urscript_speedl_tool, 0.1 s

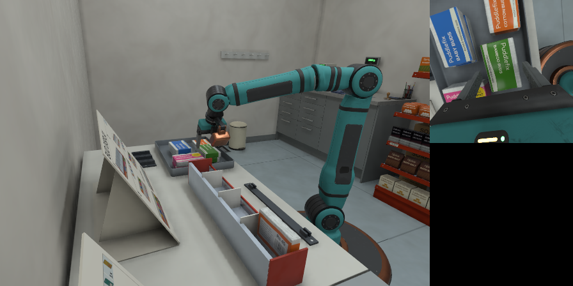R -15 378 1074, -13 94 31, 92 0 40, 88. Base. Camera 455, 1 33 94, 100 -3 0

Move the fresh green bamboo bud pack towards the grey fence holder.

speedl(in_tool([-0.030, 0.000, 0.081, 0.00, 0.00, 0.00]), a=5)
rq_move(51)
set_base([0.000, 0.000, 0.00])
